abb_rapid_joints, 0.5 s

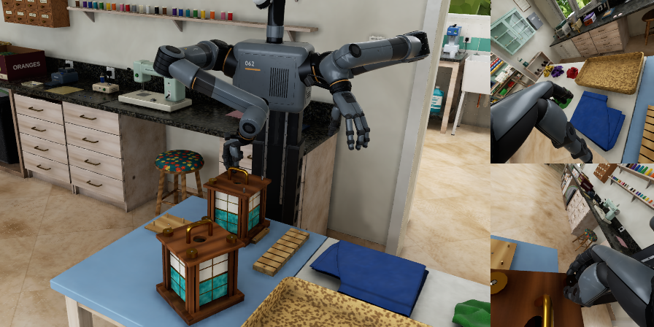R joints 90 34 -95 114 112 -93 -133, 361 -41 200, 2 0 -100, -69 -73 -2, 18, tips 16 30 123, 25 65 124, 6 64 123, -13 40 64. L joints 48 110 -38 127 -104 82 -96, 452 337 389, 0 -1 -100, -71 -70 1, 96, tips 17 13 122, 29 -106 123, 6 -107 125, -18 -107 121. Torso joints 775. Base. Camera 1789 485 824, -88 -29 -37, -33 94 3
T_ROB_R: MoveAbsJ [89.7,33.7,-95.1,114.0,112.4,-92.6,-132.8], vmax, fine, tool0;
T_ROB_R: g_MoveTo 17.9;
T_ROB_R: Set_thumb [16.1,30.0,122.7];
T_ROB_R: Set_index [25.2,65.3,123.9];
T_ROB_R: Set_middle [5.6,63.5,123.1];
T_ROB_R: Set_ring [-13.2,40.3,64.4];
T_ROB_L: MoveAbsJ [48.4,110.4,-37.8,126.8,-104.1,81.6,-96.0], vmax, fine, tool0;
T_ROB_L: g_MoveTo 96.0;
T_ROB_L: Set_thumb [16.9,12.7,121.9];
T_ROB_L: Set_index [29.1,-106.0,123.5];
T_ROB_L: Set_middle [5.6,-106.9,124.6];
T_ROB_L: Set_ring [-18.0,-107.0,121.0];
Set_torso [775.3];
Set_base [0.0,0.0,0.0];

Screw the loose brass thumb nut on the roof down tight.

T_ROB_R: MoveAbsJ [85.0,48.7,-92.7,115.7,123.5,-69.4,-95.3], vmax, fine, tool0;
T_ROB_R: g_MoveTo 2.9;
T_ROB_R: Set_thumb [19.6,48.9,116.9];
T_ROB_R: Set_index [24.2,56.1,121.9];
T_ROB_R: Set_middle [5.6,56.5,120.6];
T_ROB_R: Set_ring [-13.2,40.4,58.8];
T_ROB_L: MoveAbsJ [48.3,110.5,-37.9,127.0,-104.2,81.4,-95.8], vmax, fine, tool0;
T_ROB_L: Set_thumb [16.8,12.6,122.0];
Set_torso [776.5];
